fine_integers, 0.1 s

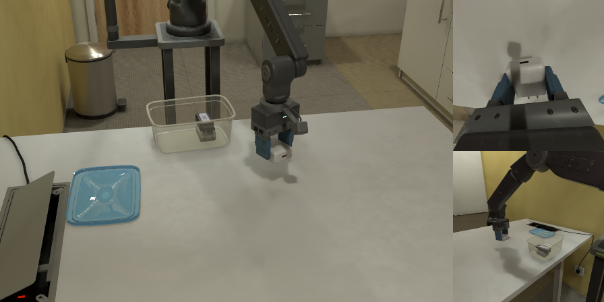R 558 131 81, 1 0 -100, 47 -89 0, 53. Camera 1662 -154 721, -86 14 -50, 16 99 0
55762,13123,8083,-30471,-7516,-101,5313

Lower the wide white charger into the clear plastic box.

52588,9897,10813,-30790,-6443,11,4234
